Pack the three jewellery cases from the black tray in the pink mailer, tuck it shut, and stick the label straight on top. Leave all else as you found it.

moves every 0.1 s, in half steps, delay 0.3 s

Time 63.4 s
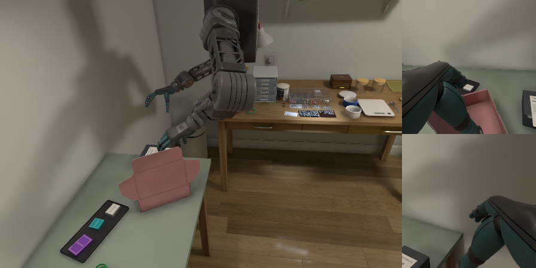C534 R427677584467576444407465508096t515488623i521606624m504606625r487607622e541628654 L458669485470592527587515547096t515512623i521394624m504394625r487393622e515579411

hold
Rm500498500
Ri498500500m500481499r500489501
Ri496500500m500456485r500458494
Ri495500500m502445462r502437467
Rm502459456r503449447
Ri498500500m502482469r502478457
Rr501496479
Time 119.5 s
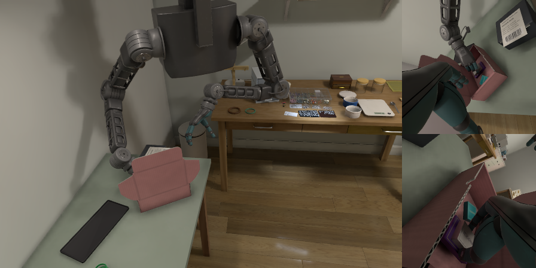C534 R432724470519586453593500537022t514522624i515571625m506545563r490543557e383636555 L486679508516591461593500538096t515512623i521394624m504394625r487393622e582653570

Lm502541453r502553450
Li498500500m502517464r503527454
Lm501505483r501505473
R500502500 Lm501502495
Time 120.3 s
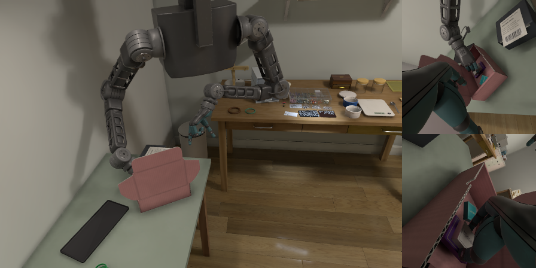C534 R432724470519586453593500537022t514522624i515572625m506545563r490543557e383636555 L486679508516591461593500538072t515512623i515395624m506456575r490460568e582653570

R500498500t500496500i500504500
R500496500t500492500i500508500m500499503r500499502
R500492500m500498506r500499505
R500480500t501496500i500504500m500498507r500498506
R498462499m500500506r500498506
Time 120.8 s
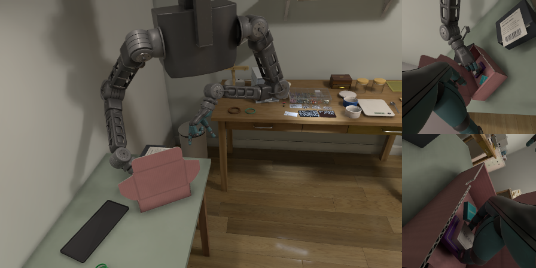C534 R432724470519586453593500537027t514518624i515575625m506545563r490543557e383636555 L486679508516591461593500538072t515512623i515394624m506456574r490460566e582653570

R498444499m500500505r500499504
R500428500r500500503
R500420500
R498420499
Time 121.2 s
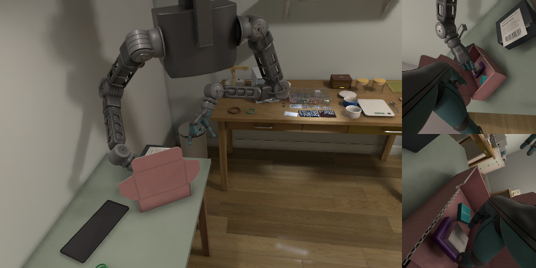C534 R432718470519586453593500537034t515513624i515580625m506544571r490540564e382634556 L486679508516591461593500538072t515512623i515394624m506456574r490460566e582653570

R498434499
R500454500
R500474500500500500500
hold
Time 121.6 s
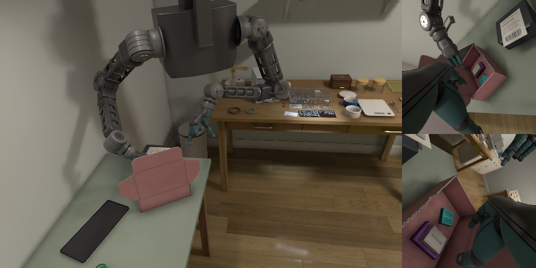C534 R432701470519586453593500537034t515513624i515580625m506543574r490541566e376627559 L486679508516591461593500538072t515512623i515394624m506456574r490460566e583653570

hold
hold
hold
hold
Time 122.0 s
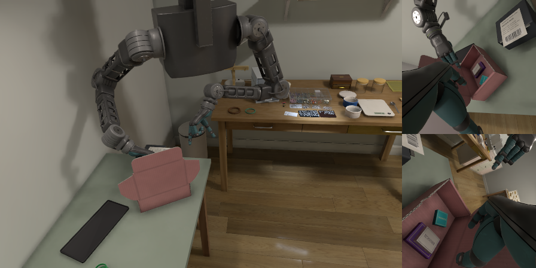C534 R432696470519586453593500537034t515513624i515580625m506543574r490541566e375624560 L486679508516591461593500538072t515512623i515394624m506456574r490460566e583653570

B501501494
B502503484
B502505473
B503507462
B505509452
B505511443
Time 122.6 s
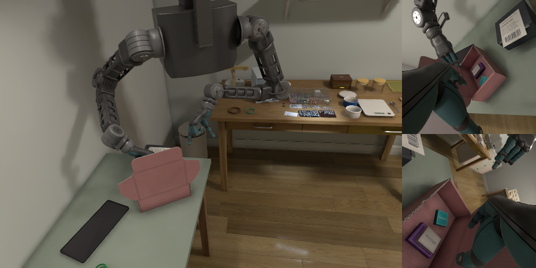C534 R431696471518586453593500536034t515513624i515580625m506543574r490541566e376624562 L485679508515591461593500537072t515512623i515394624m506456574r490460566e583653568

B505512436
B505513430
B504515425
B503516422
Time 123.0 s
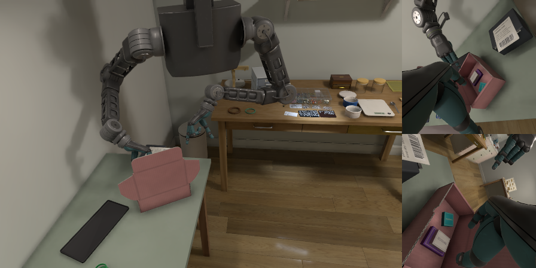C534 R423696479511586451598500522034t515513624i515580625m506543574r490541566e382624578 L483679508509591459597500523072t515512623i515394624m506456574r490460566e588653554

B503517422
B502516423
B501516425
B500515428
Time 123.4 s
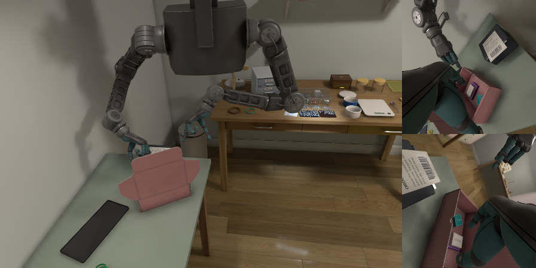C534 R415696496500586450600500500034t515513624i515580625m506543574r490541566e396624601 L479679511500591458600500500072t515512623i515394624m506456574r490460566e592653532

B499513434
B498512441
B498510449
B499508459
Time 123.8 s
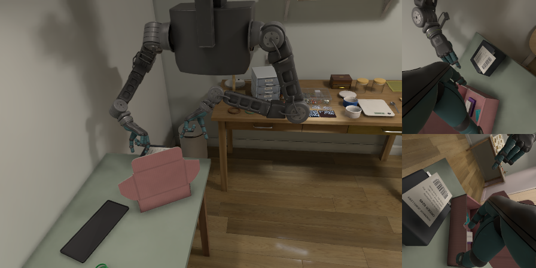C534 R410696516489586451597500477034t515513624i515580625m506543574r490541566e416624622 L476679516490591459597500477072t515512623i515394624m506456574r490460566e591653511

B499506470
B498503481
B499501491
hold
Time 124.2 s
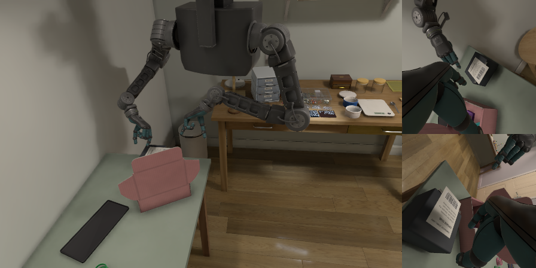C534 R410696531481586453592500462034t515513624i515580625m506543574r490541566e433624635 L475679520484591461593500462072t515512623i515394624m506456574r490460566e588653497

hold
hold
hold
hold
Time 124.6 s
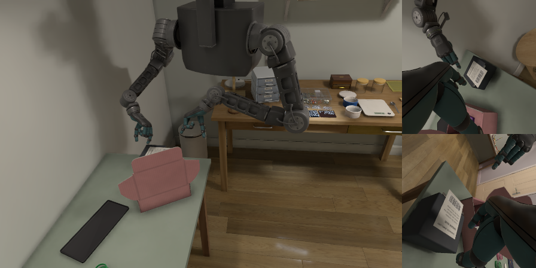C534 R410696535479586454591500458034t515513624i515580625m506543574r490541566e437624638 L475679522482591462591500459072t515512623i515394624m506456574r490460566e587653494

hold
hold
R502496492501504496500 L496504493500494500500t500490502i500510502
R504490485500508492500 L490510485500488500500t500488501i500511501
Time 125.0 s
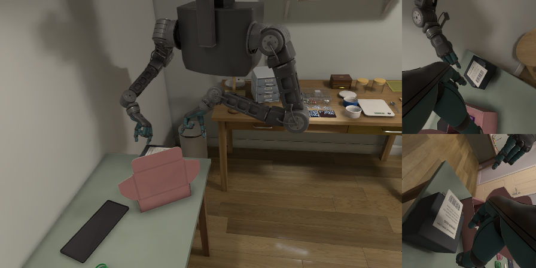C534 R410696535479586454591500458034t515513624i515580625m506543574r490541566e436624638 L475679522482591462591500459072t515512623i515394624m506456574r490460566e587653494

R506480473500514487500 L481516474502478501500t500487501i500513501
R509474463501518482500 L473522465502470501500t500489500i500511500
R510468453502522480500 L469528458502466501500t500489500i500513500
R511466449502524478500 L465528454502464501500t500488500i500512500
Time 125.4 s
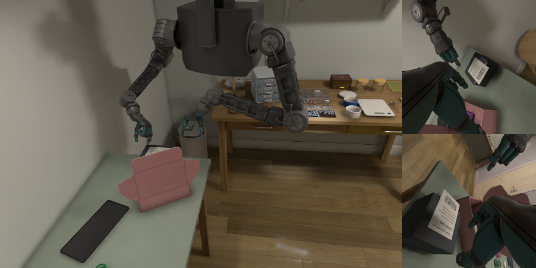C534 R411695533480587455590497456034t515513624i515580625m506543574r490541566e436625637 L474680520484591461593500463059t515504625i515403626m506456574r490460566e586653495

R513466450503526476500 L466528453502462501500t500489500i500512500
R511466449501526475500 L466528453502462501500t500490500i500512500
R511466449501526475500 L467528455501462502500t500491500i500512500
R511466449500526477500 L467528455501464502500t500491500i500511500
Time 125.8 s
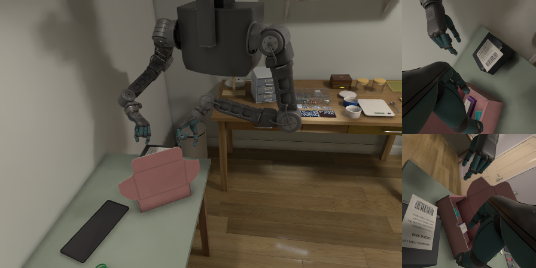C534 R413689524487590459580485442034t515513624i515580625m506543574r490541566e435629634 L468686511494592460599501487038t515490625i516418625m506456574r490460566e581656501

R511466449500526477500 L468530453502464501500t500490500i500505500
R513466450501524475500 L466528451502462501500t500498499i500504499
R510466451503524476500 L466528453502462501500t501487497i502515496m500500498r500500498
R510466451503526476500 L466528453502464501500t500496499i500504499m500500501r500499500
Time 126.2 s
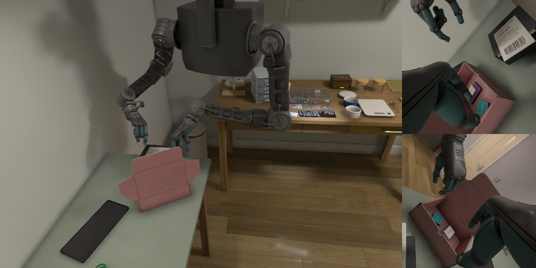C534 R416681511496592462561471426034t515513624i515580625m506543574r490541566e435634628 L460693500506593463598501519017t515477625i516434626m506456574r490460566e572658508

R511468453500524477500 L468526453501464502500t501485496i502512496m500500498r500499498
R510472457499522481500 L471524458501468502500t499502501i498493502m500500501r500500501e448496501
R507478469500516485500 L479520471502476501500t500497499i500502499m500500499r500501500e461496491
R504486478501510490500 L487512480502484501500t499506503i498491503m500500501r500501501e475496486
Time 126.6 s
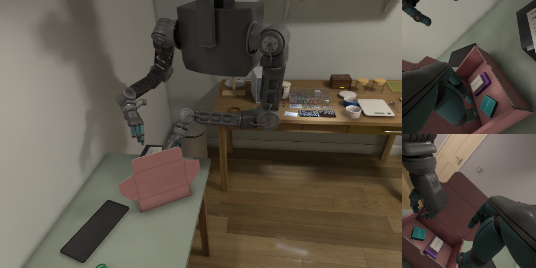C534 R419673500506593463540463416034t515513624i515580625m506543574r490541566e435640622 L453700489516593468589500546003t516468623i517443624m506456574r490460565e560659512

R503494490 L495506490500492500500m500500501r500500501
hold
R499500502500500500500
L500498500
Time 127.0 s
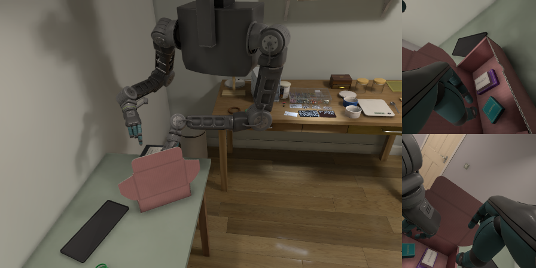C534 R421669494512592462527460412034t515513624i515580625m506543574r490541566e437645616 L449703484520594473580500560004t515467624i516441625m506456574r490460565e552658511

R500500500
hold
L501506498
L500518492
L502536486
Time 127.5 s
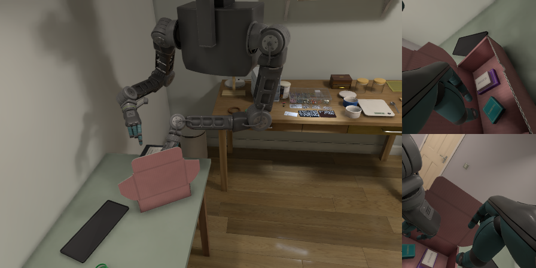C534 R421669494512592462527460412034t515513624i515580625m506543574r490541566e437645616 L449703484521594473580500560008t515469625i515437626m506456574r490460566e551658511

L506554481
L505560483
L503560490
L501550496
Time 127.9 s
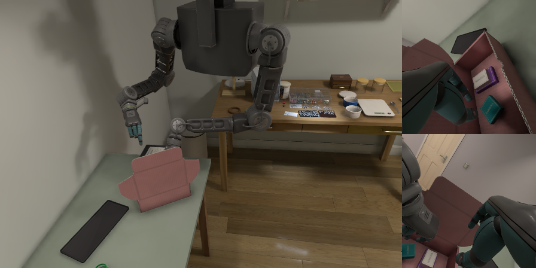C534 R421669494512592462527460412034t515513624i515580625m506543574r490541566e437645616 L449709482521594473580500560008t515469625i515437626m506456574r490460566e551658510

L500534500
L500518500
L500510500
L500506500
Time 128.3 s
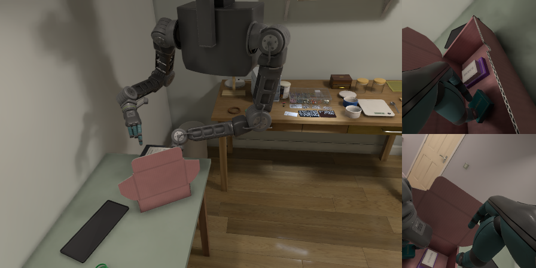C534 R421669494512592462527460412034t515513624i515580625m506543574r490541566e437645616 L450721480521594473580500560008t515469625i515437626m506456574r490460566e550658510

hold
Lt500500499
hold
Li500498500
Rt504502501i500504500m500500502
Rt522513500i503523498m499500516r500499507
Rt546535490i507541489m498530546r499506532
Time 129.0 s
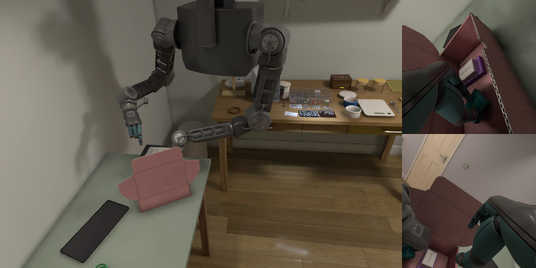C534 R421669494512592462527460412034t515513624i515580625m506543574r490541566e437645616 L450722480520594472580500560007t515469624i515438625m506456574r490460566e550658510

Rt549557473i514553474m498582544r494547553
Rt528562463i515540474m500608506r488598528
Rt509543470i511524480m501583477r489599494 Li499497500
Rt500518486i506510489m502534478r493556479
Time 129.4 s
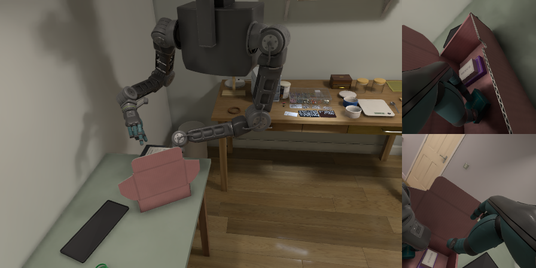C534 R421669494512592462527460412035t550534621i520612620m505555609r489541587e437645616 L450723480520594472580500560008t515469624i515438625m506456574r490460566e550658510

Rt498506496m501511489r498518483
Rr499506493 Li500498501
Rt499502499 Lt501498500i500500501
Lt501490498i501508498m500500498r500500498
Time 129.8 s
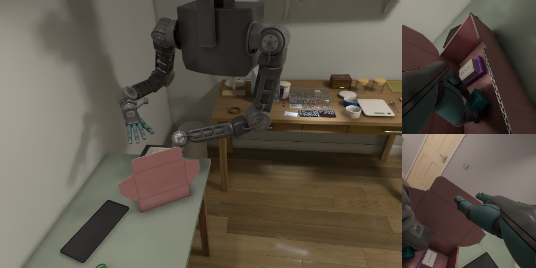C534 R421669494512592462527460412049t570585588i533645594m506653602r478643600e437645616 L450723480520594472580500560008t515469624i515436625m506456574r490460566e550658510

R505502489t500501499 L502506501t500501500i500500501m500500499r500500499
R513502470 L502512501t500503501i500499500m500500501r500500501
R511500468 Lm500500501r500500501
R498500506 L502500501500500500500t500503501i499494501
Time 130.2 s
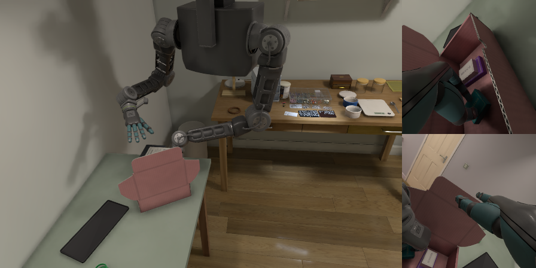C534 R421669494512592462527460412049t569587587i534646593m506657598r477648594e437645616 L449723480520594472580500560002t515464623i516440625m506456573r490460565e550658510

L502500501t500503501
Lt500503501
hold
Lt501502500
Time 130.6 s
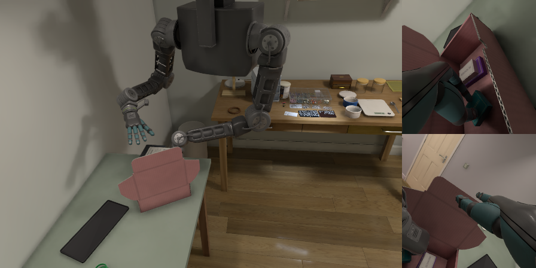C534 R422670492512592462527460412049t569588587i534646593m506657598r477648594e436646613 L449723480520594472580501560007t515468624i515437625m506456574r490460566e550658510

Li500500501
hold
R507502483 L502506501
R515502463 L502512501t500499500e498498487
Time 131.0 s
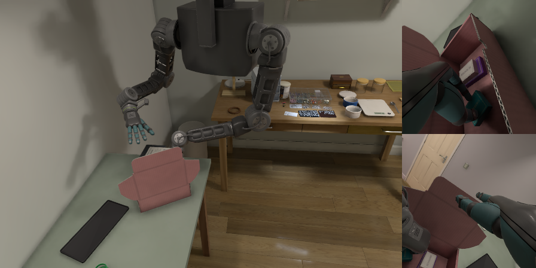C534 R422669492512592462527460412049t569588587i534646593m506657598r477648594e436646614 L449723480520594472580501560009t514470625i515435625m506456574r490460566e550658510

R522504440 Li500500499
R527506429 Lt500498500
R527510435 Lt501498500
R521512450e512522451
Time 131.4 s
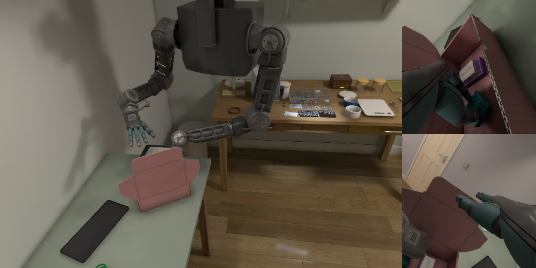C534 R424670486512592462527460412049t569588587i534646593m506657598r477648594e436648611 L449723479520594472580501560010t515472625i515437626m506456574r490460566e549658509

R513516468 Lt502499500
R509520482498500499500 Lt503499500
R502524499496500499500
R497524512494500498500
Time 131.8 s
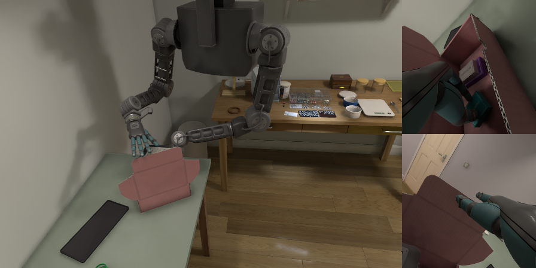C534 R429672473512592462527460412049t569588587i534646593m506657598r477648594e436653598 L449723479520594472580501560008t513470624i515437625m506456574r490460566e549658508

R492524521494500498500 Li500499501
R491526524492500498500 Lt504499500
R490528528492500498500
R492532529495500496500i500498503
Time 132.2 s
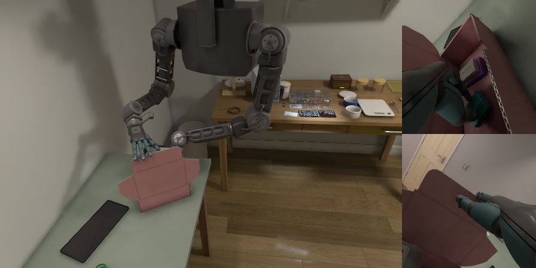C534 R429677473513590459526457414050t569588587i534647592m506657597r477649592e437654598 L449723479520594472580501560008t514470624i515437625m506456574r490460566e549658508

R492536527497500497500i500497504m499498503r500498503
R493540525498500499500i500496506m499497504r501497504 Lt503500500
R493546525499500498500i500494507m499495506r501496506 Li500498500
R495552526499500498500i499493509m499494507r501494507
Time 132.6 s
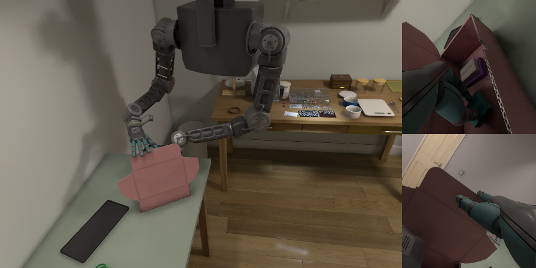C534 R427680478515586451525449418052t569588587i535649589m506660594r477650590e438651605 L449723479520594472580501560007t515469624i515438625m506456574r490460566e549658508

R495558526501500498500i499491511m499493508r500493509 Li500497500
R497564524502500499500i499491513m499493509r500492511 Li500497501
R499558518i499492511r500493509 Lt504500501
R497550516i499494508m500499502 Lt504501501
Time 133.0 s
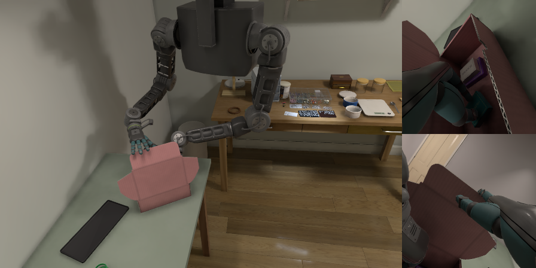C534 R425685482516581443524441423052t569588587i535650587m506659594r477651588e440649609 L449723479520594472580501560007t515469624i515437625m506456574r490460566e549658508

R499548510i500496505m500503497r501497503
R503548505508498502500i500497503m500504496r501499501
R506540500i500498502r501500500
R505530497r501501500 Lt504502501
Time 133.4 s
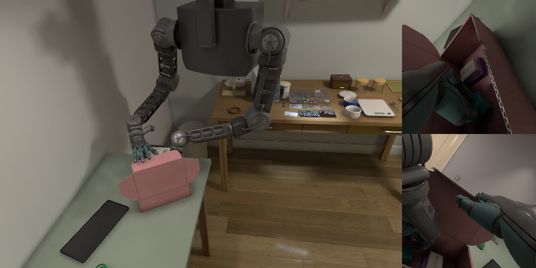C534 R424696486517581443523441423046t569588587i534643596m505654601r477644597e444650609 L449723479520594472580501560007t515468624i515437625m506456574r490460566e549658508

R503514503504500501500i501498502r501501499
R498498514i501498502r500502498
R487486523i501499502r500502498 Lt503503500i499498500
R477476529m501498502r499503496 Lt504503500
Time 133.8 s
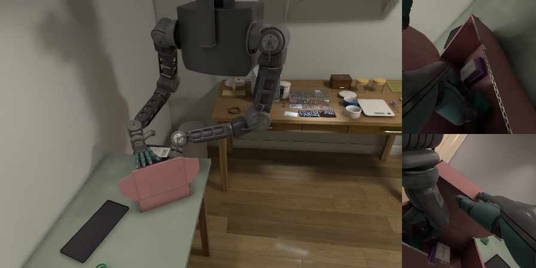C534 R424703486517582445524442422049t569588587i533644595m505658596r477646596e444651607 L449723479520594472580501560007t515468624i515437626m506456574r490460566e549658508

R462470529i501499502
R450468527m500500501 Lt504503501
R446470520
R452474515i499501499 Lt503503501
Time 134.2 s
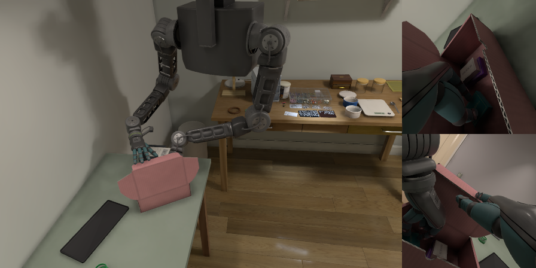C534 R420699490516582445524443421048t569588587i535645594m506657598r477647595e443649610 L449723479520594472580501560008t515469624i515436625m506456574r490460566e549658508

R464480510i499503497
R475488507 Lt504504501
R489496503i500502497
hold
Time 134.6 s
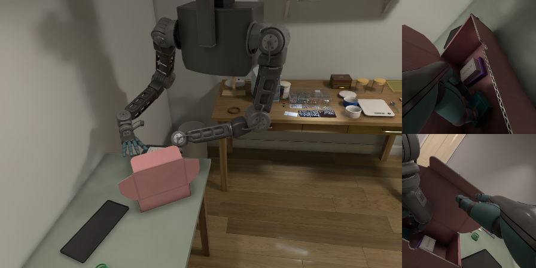C534 R409692494516582446524443421048t569588587i535644596m506657598r477648593e438647613 L449723479520594472580501560008t515469624i515436625m506456574r490460566e549658508

Li500499501
hold
Li500500501
Lt503504501
hold
R501502502 Li500499500
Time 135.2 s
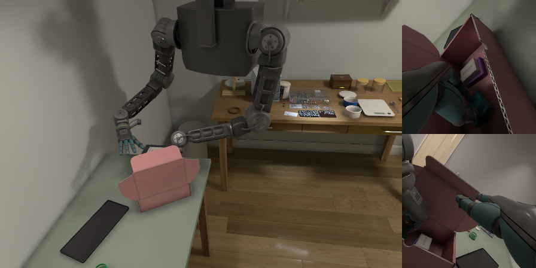C534 R407691495516582446524443421048t569588587i534644596m506657598r477648593e436646613 L449723479520594472580501560008t515470624i515437626m506456574r490460566e549658508

hold
hold
Lt502503501
Li500499499
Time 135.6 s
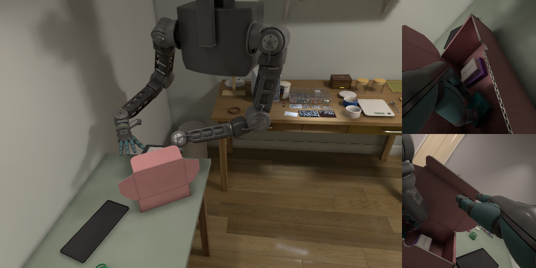C534 R407691495516582446524443421048t569588587i534644596m506657598r477648593e436646613 L449722479520594472580501560009t516470624i515437626m506456574r490460566e549658508

Rt501498501i500501499
Rt507483510i497493508m500495506r501494507 Lt502503501
R502500501t499453529i494484517m500480518r505456527
Rt471424536i491467525m500465523r510410514 Lt503503501
Rt443421526i493474518m501463519r512404469 Li500500501
Rt453445510i496480511m501470510r508439447
Rt470472498i499493503
